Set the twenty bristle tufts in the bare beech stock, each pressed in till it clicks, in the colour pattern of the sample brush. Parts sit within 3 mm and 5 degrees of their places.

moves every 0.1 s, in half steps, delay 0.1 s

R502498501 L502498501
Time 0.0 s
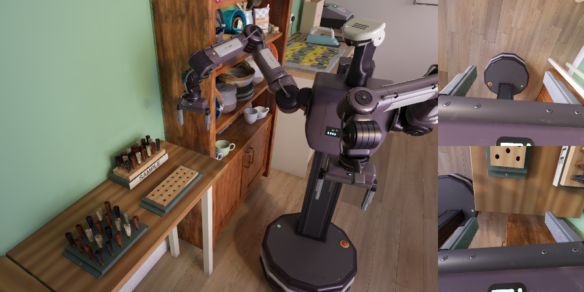C534 R474658522500600500406500534110e534577567 L584643397500600500406500534110e653570434

B502502499
B509508497
B518516493
B526524489
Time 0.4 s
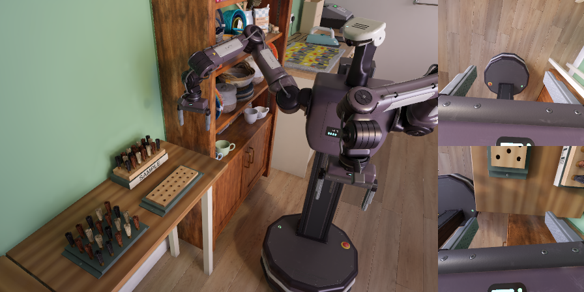C534 R476658520500600500406501535110e536577563 L584643394500600499406501535110e653570429

L508504492 B534531487
B540536485
B544539483
B547542482
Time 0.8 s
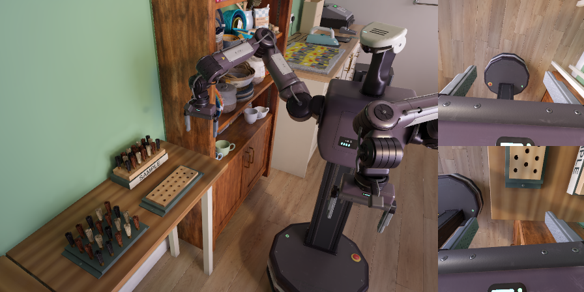C534 R485658504500600500408500539110e547577546 L588643374500600500408500539110e658570407

B548543481
B547542481
B544539482
B541536484
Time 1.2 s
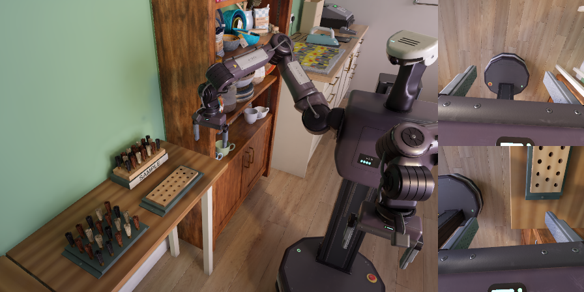C534 R495658487500600500410500545110e559577525 L590643350500600500410500545110e661570379

B535532486
B528526489
B520519492
B512511495
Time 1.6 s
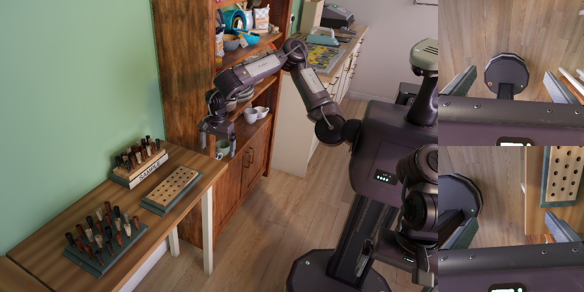C534 R501658474500600500412500548110e566577511 L590644334500600500412500548110e663570362

hold
B501500497
B503500492
B506501485
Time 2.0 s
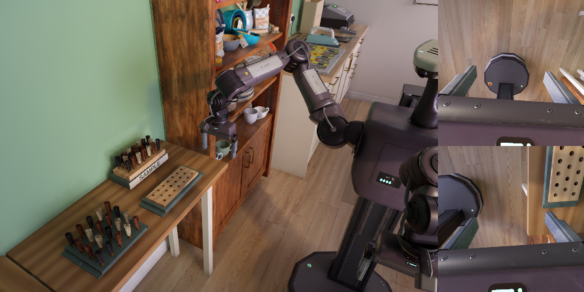C534 R501658477500600500413500549110e567577510 L589643336500600500413500549110e662570360

B508503479
B510504474
B512504469
B514503465
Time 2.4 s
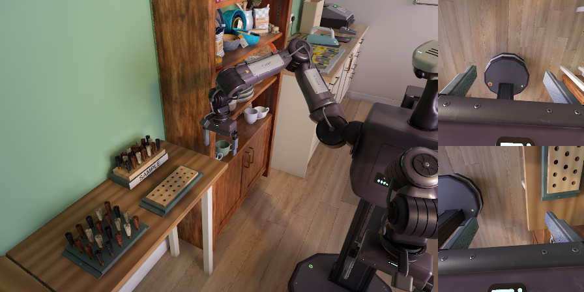C534 R503658483500600500417500556110e571577512 L579643335500600500417500556110e654570355

B516504460
B518504455
B519505449
B521505445
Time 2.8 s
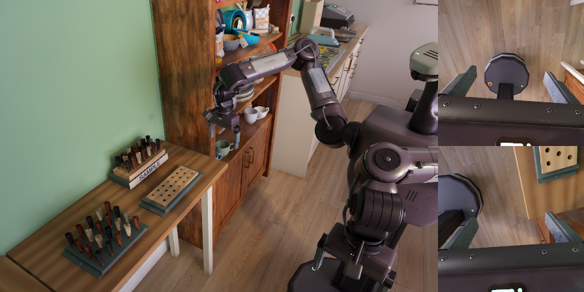C534 R507658496500600500425500567110e579577515 L562643339500600500425500567110e639570348

B522505441
B524505438
B525506434
B527506431
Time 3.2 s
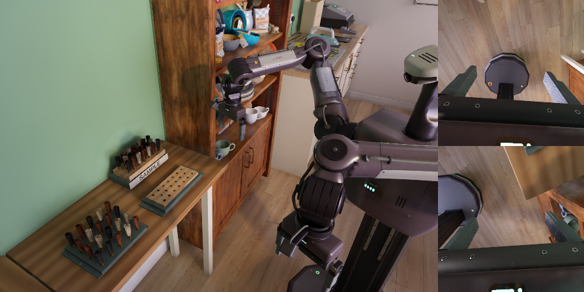C534 R516658513500600500440500580110e590577518 L540643349500600500439500580110e618570342

B528506428
B529507425
B530507422
B531507421
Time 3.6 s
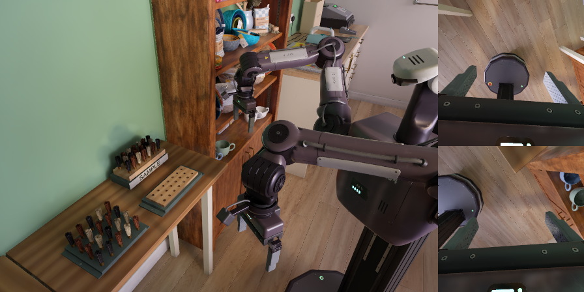C534 R531658530500600500459500591110e604577518 L517643364500600500459500591110e591570341

B531506419
B531506418
B532507417
B533507416
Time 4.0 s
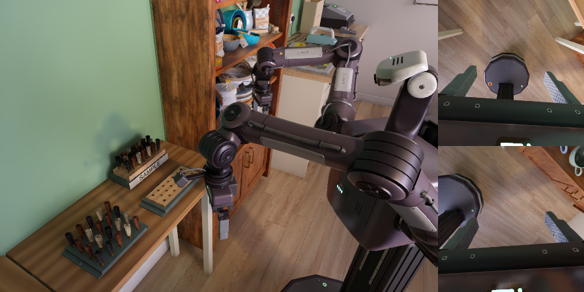C534 R551658545500600500484500599110e619577515 L496643388500600500484500599110e561570347

B533507415
B532507416
B532507417
B532507417
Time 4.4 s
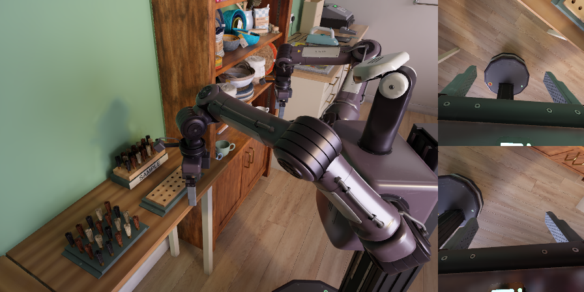C534 R575658554500600500510500600110e633577507 L481643417500600500510500600110e534570360

B531507418
B531506420
B530506422
B529507425
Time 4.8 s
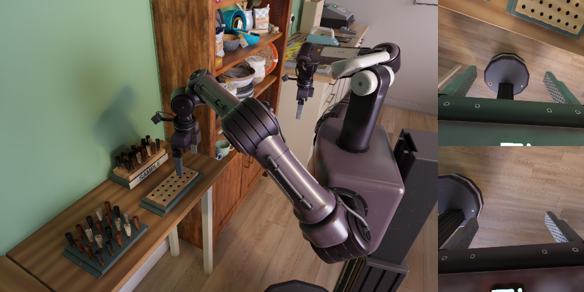C534 R600658557500600500534500594110e644577497 L475643447500600500534500594110e511570379

B528507428
B527506430
B526505433
B524505436
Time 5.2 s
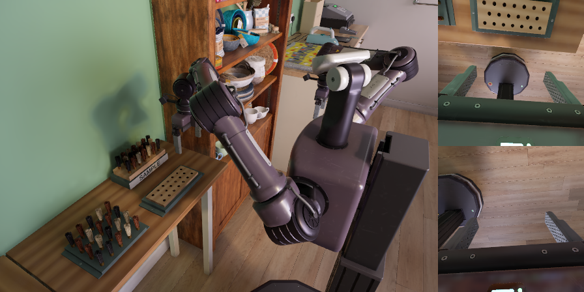C534 R621658554500600500554500584110e651577486 L475643474500600500554500584110e496570399

B523506440
B521506445
B520505449
B518504453
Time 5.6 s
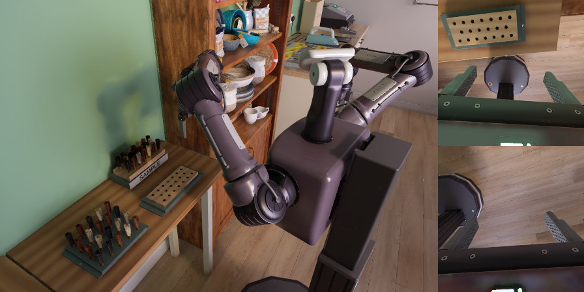C534 R637658548500600500568500574110e655577476 L480643495500600500568500574110e487570418

B516504458
B514504463
B512503468
B510502474
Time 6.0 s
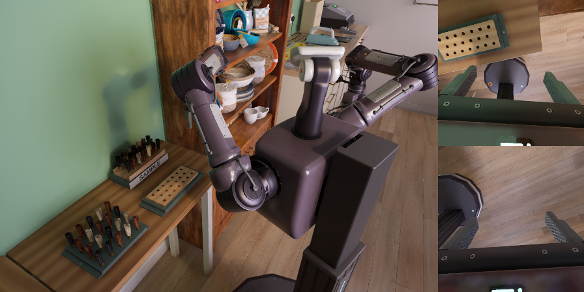C534 R648658543500600500576500564110e657577469 L485643510500600500576500564110e484570431

B508502479
B506502484
B504501489
hold
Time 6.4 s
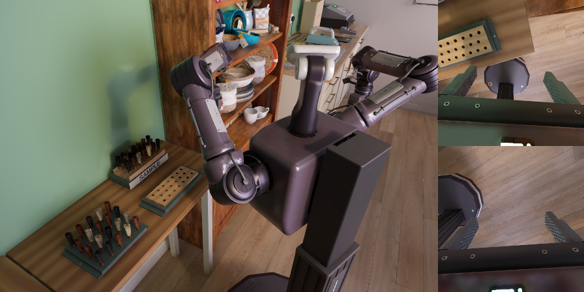C534 R652658540500600500579500561110e658577466 L488643515500600500579500561110e482570437

hold
hold
hold
hold
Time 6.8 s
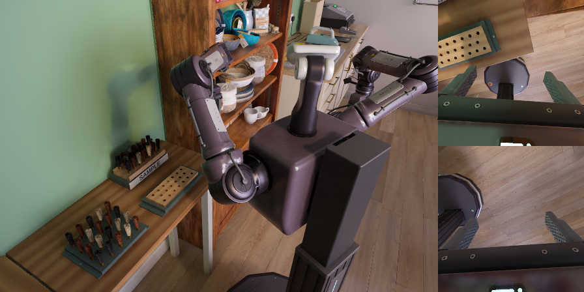C534 R652658540500600500579500561110e658577466 L488643515500600500579500561110e482570437

hold
R499496498 L499496496
R499488496e499490504 L501488496e503492505
R501480496e501480504 L501480496e503482505
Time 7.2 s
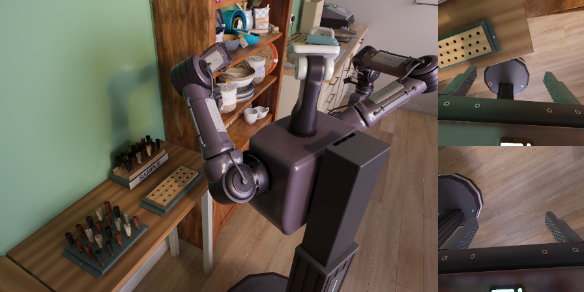C534 R652657540500600500579500561110e658577466 L488642515500600500579500561110e482569437

R501472496e502474506 L501474496e503474505
R499464496e500468506 L499466496e503468505
R499456498e500460506 L499456498e505462505
R499450498e497456505 L499450496e507458504
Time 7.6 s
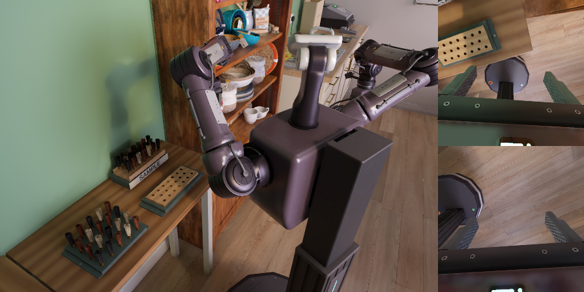C534 R652649540500600500579500561110e658569466 L488635515500600500579500561110e483562437

R499448496e497456505 L499448496e509458504
R501452496e499458504 L501454496e507460504
R501458496e500460506 L501460496e503462505
R499460496e500460506 L499460496e503462505
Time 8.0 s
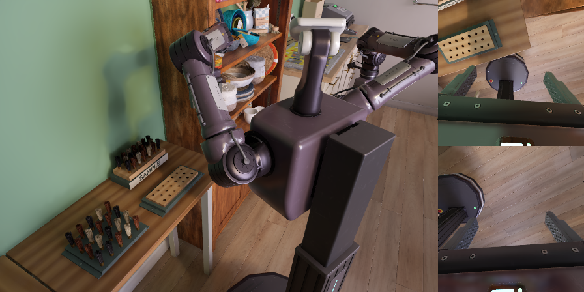C534 R652639540500600500579500561110e657560466 L488624515500600500579500561110e483552437

R499458498e500460506 L499458496e503462505
R499458498e500460506 L499458496e505462505
R499460496e500462506 L501460496e503462505
R499460496e502462506 L501462496e503464505
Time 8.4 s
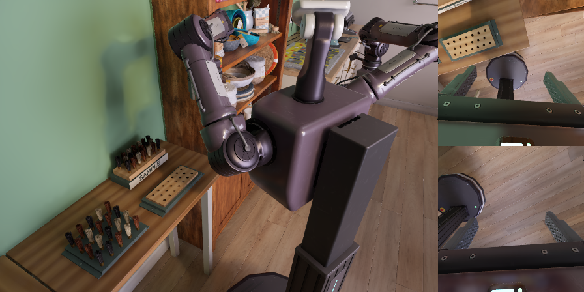C534 R652630540500600500579500561110e657551466 L488615515500600500579500561110e483543437

R501458496e500460506 L499458496e503464505
R501458496e500460506 L499458496e503462505
R499458496e500460506 L501458498e505460505
R499458496e500460506 L501460496e503462505
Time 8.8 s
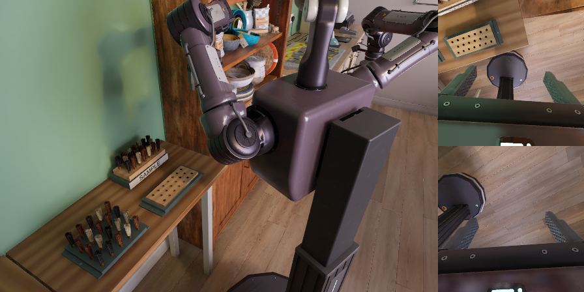C534 R652621540500600500579500561110e657542466 L488606515500600500579500561110e483534437

R499460498e500462506 L499462496e503464505
R499462498e500462506 L499464496e503464505
R499460496e500462506 L499458496e505462505
R501460496e502462506 L501460496e503464505
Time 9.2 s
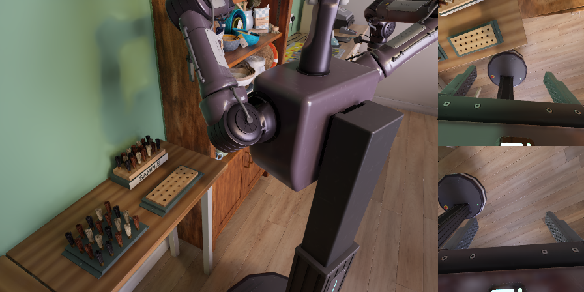C534 R652612541500600500579500561110e657533466 L488598515500600500579500561110e483526437

R501458496e500462506 L501460496e503464505
R499458496e500460506 L499460496e503464505
R499460496e500460506 L499460496e503462505
R499458496e500460506 L499460496e503462505
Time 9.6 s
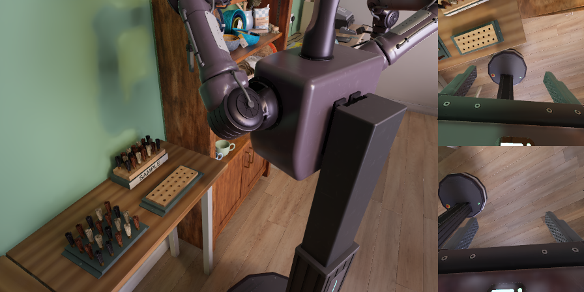C534 R652603540500600500579500561110e657524466 L488589515500600500579500561110e483517437

R499458496e500460506 L499458496e503462505
R499458496e500460506 L501458496e505462505
R499458496e500460506 L501458496e505462505
R501456496e500460506 L498458494e505462505
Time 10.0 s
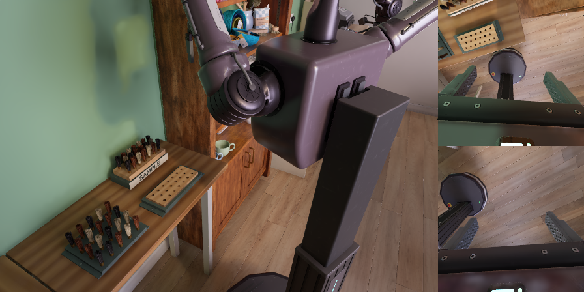C534 R652594540500600500579500561110e657515466 L488580515500600500579500561110e483508437

R501462496e502462508 L498462494e502464506
R499470496e504464507 L501470496e498466507
R499478496e502474508 L501480496e500474506
R499486498e500486508 L499488496e503488505
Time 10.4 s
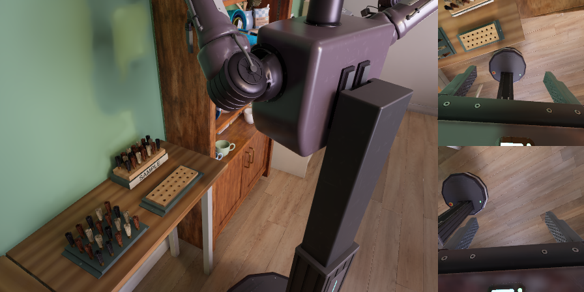C534 R652588540500600500579500561110e658507466 L488573515500600500579500561110e482500437

hold
hold
hold
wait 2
L498504494
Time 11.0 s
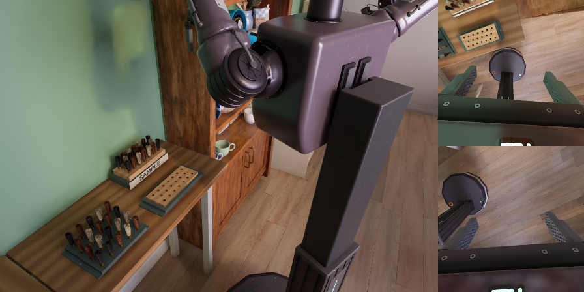C534 R652587541500600500579500561110e658507466 L488573515500600500579500561110e482500437

L495516491499502498500
L493530488498504494500
L490542486500506492500e457528503
L487554483502506491500e445538502
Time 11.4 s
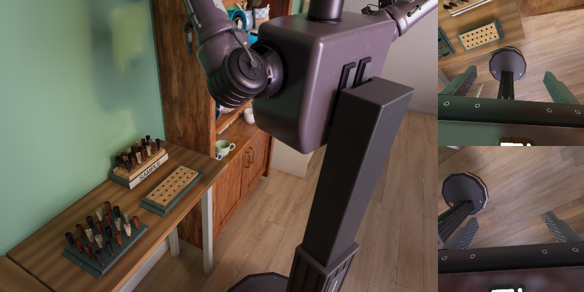C534 R652587541500600500579500561110e658507466 L487578514502600499580499559110e476503437

L487566476501506489500e439546498
L489574474503506487500e434556493
L490578472505506486500e426568487
L491582465507506488500e424576479
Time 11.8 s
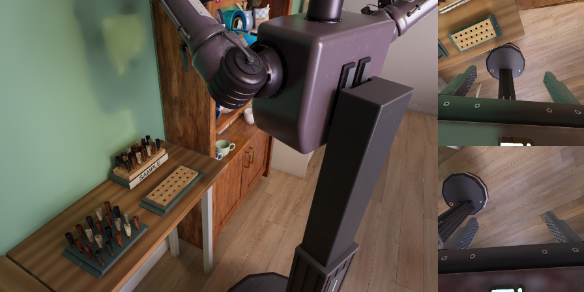C534 R652587541500600500579500561110e658507466 L484593509511599500583491556110e460515434

L490584461509502487500e425584466
L487582460511500489500e428592455
L484578457514498490500e436596447
L481574451515494494500e443596433
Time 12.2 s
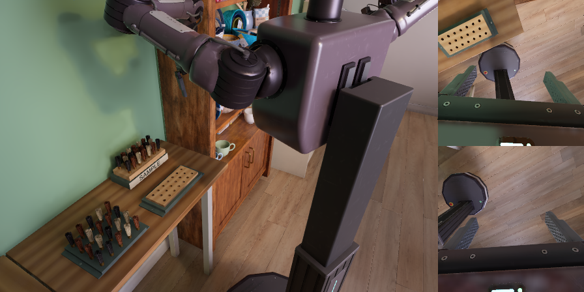C534 R652587541500600500579500561110e658507466 L482612502520598507582479553110e444535424

L476570449515488496500e452592422
L470566444516486500500e465588414
L465560439516484504500e474578410
L460552434513482509500e485564407
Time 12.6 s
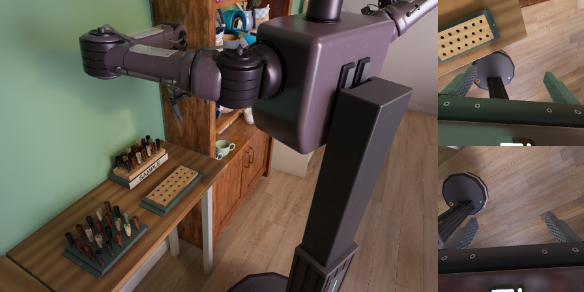C534 R652587541500600500579500561110e658507466 L476628490520596521577471557110e435554404

L455544431511482511500e495554406
L454536429508482514500e502542408
L454530429507482517500e508528415
R499500496 L457524431505484517500e512520422
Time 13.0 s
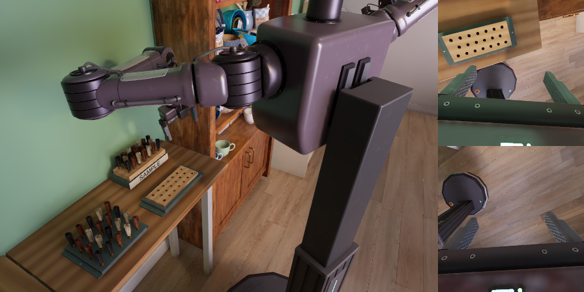C534 R652587540500600500579500561110e658507466 L466637476507595530571474565110e436563383

L460516436503486518500e513510434
L466510443500488516500e513506447
L472506451500490515500
L479504462499494513500
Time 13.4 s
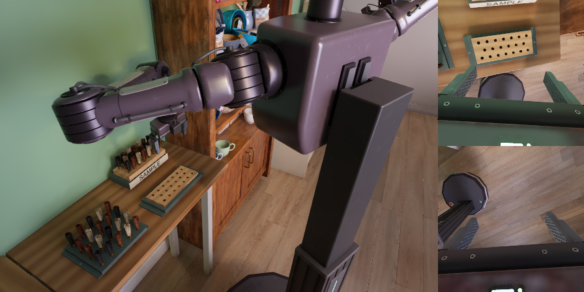C534 R652587540500600500579500561110e658507466 L457641462492595532567482572110e438565370

L486502473500496508500
L493500483
hold
hold
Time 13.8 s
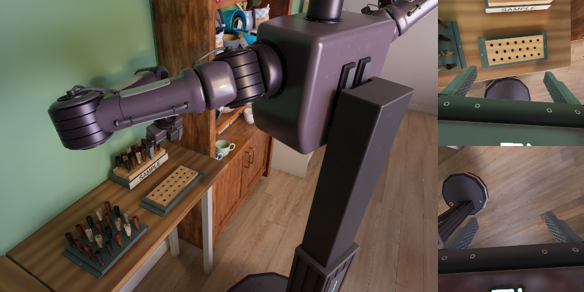C534 R652587540500600500579500561110e658507466 L454641458486594531566485574110e439563367

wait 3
L501498496
hold
hold
L487510489496512501460
L470520481492524502460
